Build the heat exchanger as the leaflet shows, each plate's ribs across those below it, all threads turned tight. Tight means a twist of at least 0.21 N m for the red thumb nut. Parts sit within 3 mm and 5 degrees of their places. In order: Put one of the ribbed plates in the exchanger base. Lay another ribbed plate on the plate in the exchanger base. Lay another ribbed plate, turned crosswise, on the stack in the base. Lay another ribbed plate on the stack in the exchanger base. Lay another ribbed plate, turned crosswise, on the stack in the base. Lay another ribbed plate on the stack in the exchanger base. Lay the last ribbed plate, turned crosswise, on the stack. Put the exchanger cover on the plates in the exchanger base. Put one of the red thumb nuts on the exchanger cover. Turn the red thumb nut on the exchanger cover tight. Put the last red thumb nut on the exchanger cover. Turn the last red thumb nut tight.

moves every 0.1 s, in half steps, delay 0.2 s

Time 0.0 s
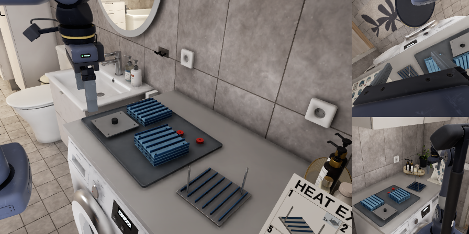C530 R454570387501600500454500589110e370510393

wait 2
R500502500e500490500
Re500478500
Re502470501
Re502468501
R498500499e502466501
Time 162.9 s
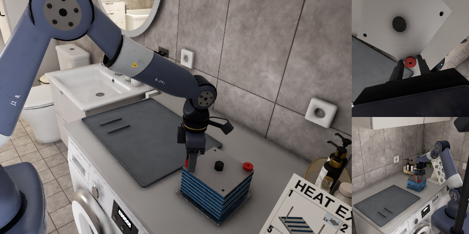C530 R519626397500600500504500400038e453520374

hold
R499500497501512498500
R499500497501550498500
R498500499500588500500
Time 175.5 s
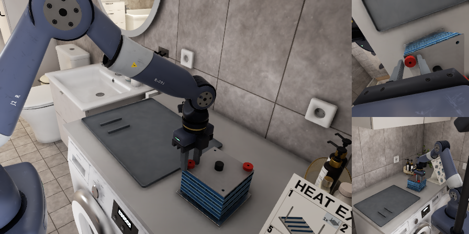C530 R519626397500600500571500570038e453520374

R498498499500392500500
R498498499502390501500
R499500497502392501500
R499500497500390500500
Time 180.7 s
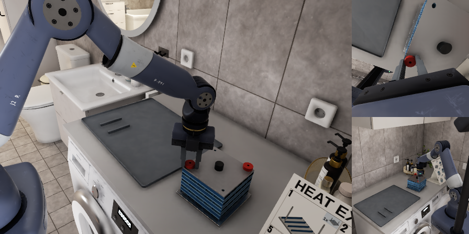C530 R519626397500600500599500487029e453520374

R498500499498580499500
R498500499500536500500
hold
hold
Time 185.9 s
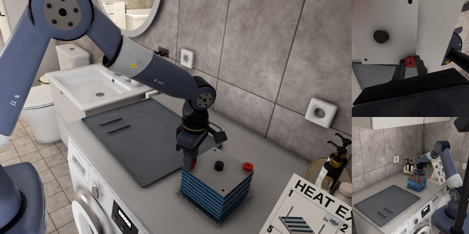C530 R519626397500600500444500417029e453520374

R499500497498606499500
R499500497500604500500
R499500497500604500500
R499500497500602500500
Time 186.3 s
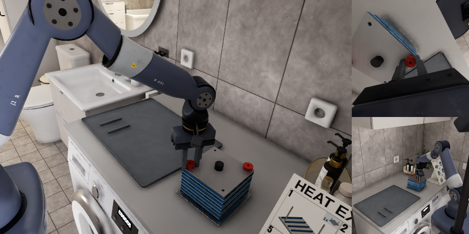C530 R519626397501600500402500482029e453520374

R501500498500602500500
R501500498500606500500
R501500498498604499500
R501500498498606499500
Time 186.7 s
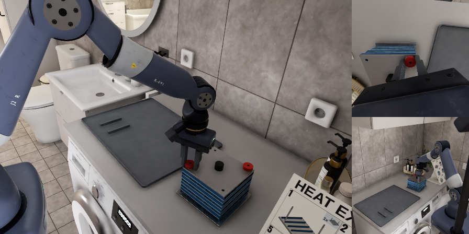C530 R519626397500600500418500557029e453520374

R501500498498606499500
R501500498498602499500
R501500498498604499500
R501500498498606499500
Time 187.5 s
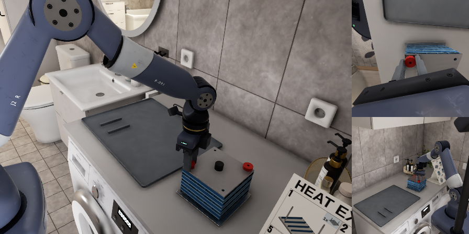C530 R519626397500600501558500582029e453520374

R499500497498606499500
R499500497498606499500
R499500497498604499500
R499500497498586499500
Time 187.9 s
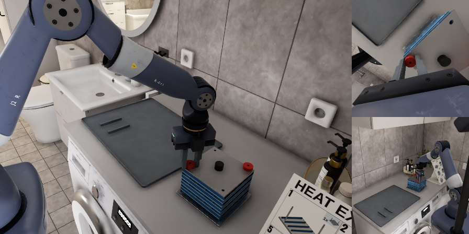C530 R519626397500600501597500526029e453520374

R499500497498556499500
R499500497500540500500
R499500497500536500500
R499500497500534500500
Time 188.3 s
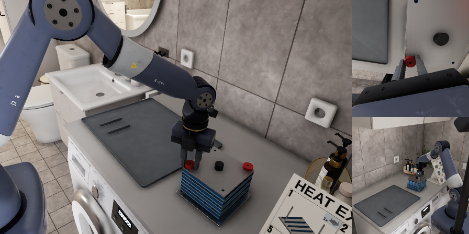C530 R519627397500600500590500456029e453520374

R499500497500534500500
R499500497500534500500
R499500497500534500500
R501500498498528499500
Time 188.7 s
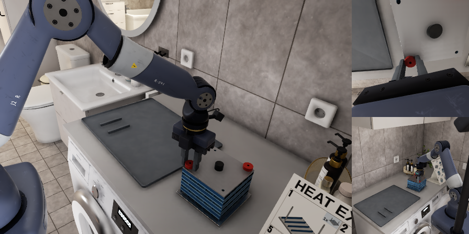C530 R519627397500600500576500434029e453520374

R500500500498520499500
R500500500500514500500
R500500500500512500500
R501500498500512500500
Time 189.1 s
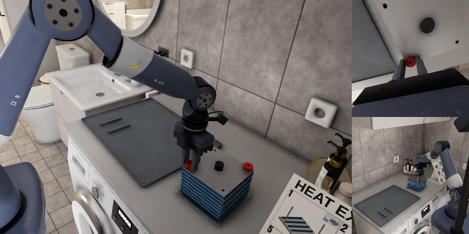C530 R519627397500600500561500421029e453520374

R501500498501512498500
R501500498501510498500
hold
hold
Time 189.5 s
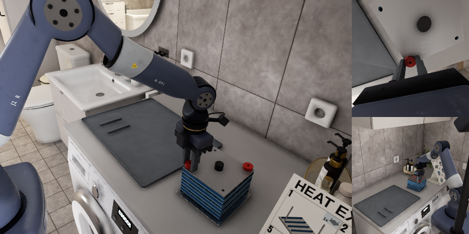C530 R519627397500600500556500417029e453520374

R501500498500502500526
hold
hold
hold
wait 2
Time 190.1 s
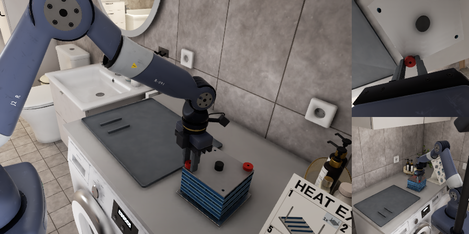C530 R519627397500600500553500415029e453520374

R498500499
hold
hold
hold
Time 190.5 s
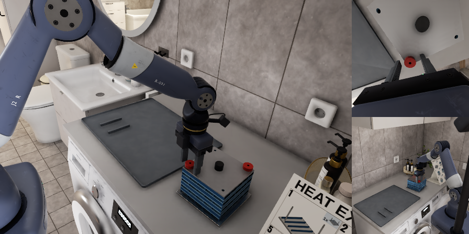C530 R519627397500600500553500415055e453520374

R498494499
R498480499
R499462497
R495440496
R487426494
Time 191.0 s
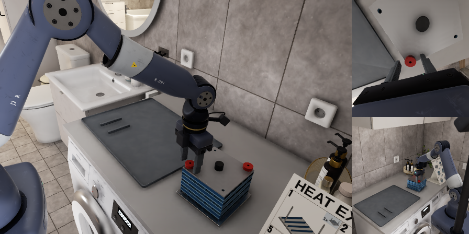C530 R519625397500600500553500415055e453520374

R468424490
R451428483
R434442477
R420458473
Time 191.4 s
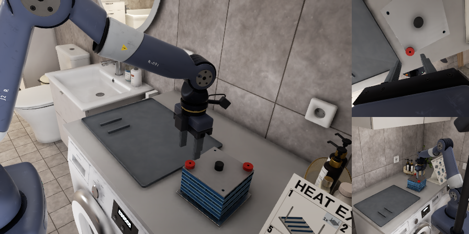C530 R517613397500600500553500415055e445513371

R417474472
R423482472
R439488479
R460494486
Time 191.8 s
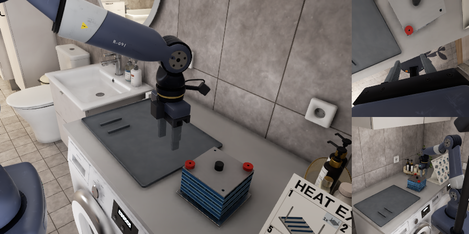C530 R500601391501600500553500415055e428505366

R481498492
hold
hold
hold
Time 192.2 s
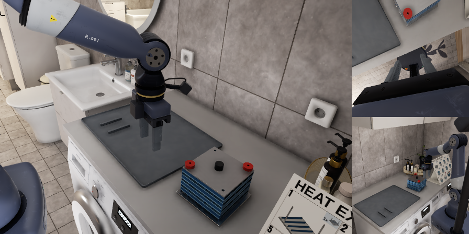C530 R490599388500600500553500415055e420502363

hold
hold
hold
hold
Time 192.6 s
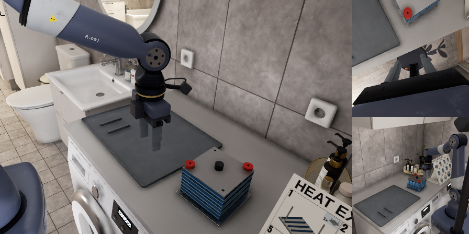C530 R490599388500600500553500415055e420502363

hold
hold
hold
hold
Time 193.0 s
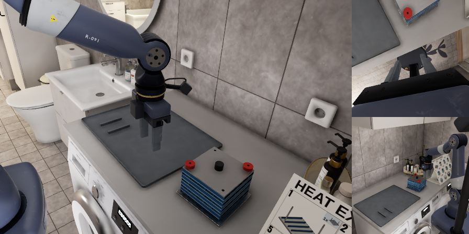C530 R490599388500600500553500415055e420502363

done
